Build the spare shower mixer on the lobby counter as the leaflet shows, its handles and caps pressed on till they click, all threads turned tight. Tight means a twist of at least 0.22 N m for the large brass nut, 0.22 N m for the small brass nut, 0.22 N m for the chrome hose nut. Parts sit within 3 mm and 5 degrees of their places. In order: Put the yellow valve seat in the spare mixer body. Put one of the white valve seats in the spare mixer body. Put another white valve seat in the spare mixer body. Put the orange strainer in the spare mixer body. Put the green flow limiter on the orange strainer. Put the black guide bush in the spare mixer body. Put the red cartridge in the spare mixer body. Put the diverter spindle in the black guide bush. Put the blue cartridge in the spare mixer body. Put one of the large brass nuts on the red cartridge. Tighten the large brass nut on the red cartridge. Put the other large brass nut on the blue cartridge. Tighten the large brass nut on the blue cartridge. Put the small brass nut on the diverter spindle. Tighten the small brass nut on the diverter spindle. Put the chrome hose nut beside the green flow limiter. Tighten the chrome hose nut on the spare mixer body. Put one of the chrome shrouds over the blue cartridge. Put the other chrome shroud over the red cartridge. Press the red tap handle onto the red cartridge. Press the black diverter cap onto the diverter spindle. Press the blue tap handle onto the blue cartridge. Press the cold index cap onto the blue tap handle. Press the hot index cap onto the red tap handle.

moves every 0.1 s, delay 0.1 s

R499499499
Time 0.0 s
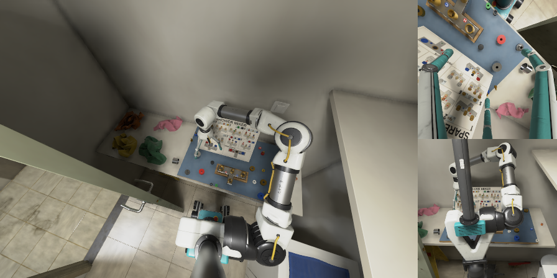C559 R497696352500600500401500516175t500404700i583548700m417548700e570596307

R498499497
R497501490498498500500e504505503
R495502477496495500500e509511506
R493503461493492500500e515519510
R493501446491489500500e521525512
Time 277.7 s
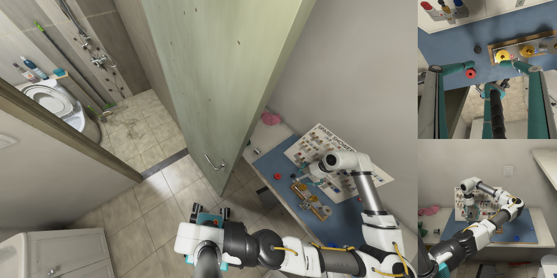C559 R632709310500600499492499400069t500459699i535520699m464520699e645654227

R440504572501469501500
R441505572501469500500e486508582
R441505572501469500500
R441505573501469500500
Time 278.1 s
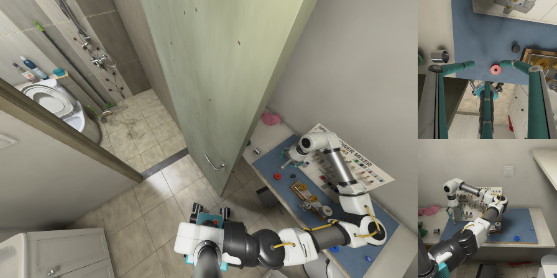C559 R615711333499600500526500403069t500459699i536520699m464520699e642657254

R441506573501469500500
R442510571501469500500
R449519561501471500500
R459528548501475500500
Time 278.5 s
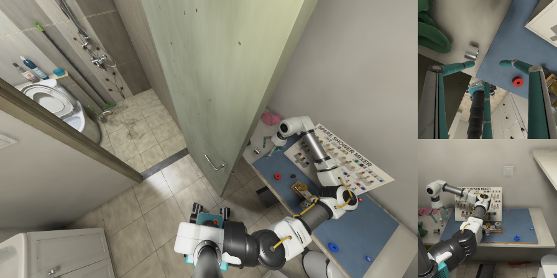C559 R597714356499600499557500418069t500459699i536520699m464520699e631659279

R474531530501481499500
R486529515502488500500
R494518505
R497509501501497500500
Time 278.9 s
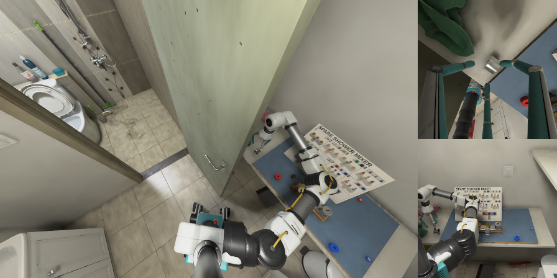C559 R590723366500600499572500431069t500459699i536520699m464520699e627663286

hold
hold
R499499499
hold
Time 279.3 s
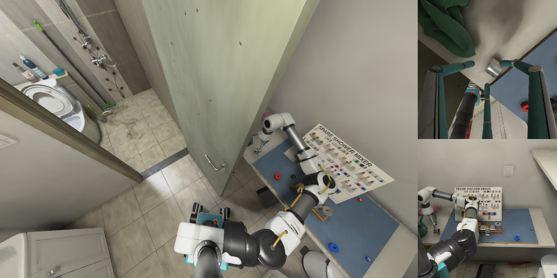C559 R589725366500600500573500432069t500459699i536520699m464520699e626663286

hold
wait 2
R499499498
hold
hold
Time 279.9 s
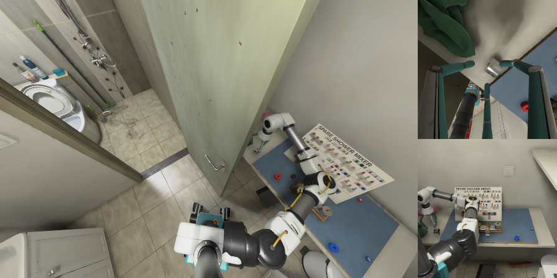C559 R589725366500600500573500432069t500459699i536520699m464520699e626663286

hold
hold
R501505500500504500500
R504513502500508500500
R504522502500512500500
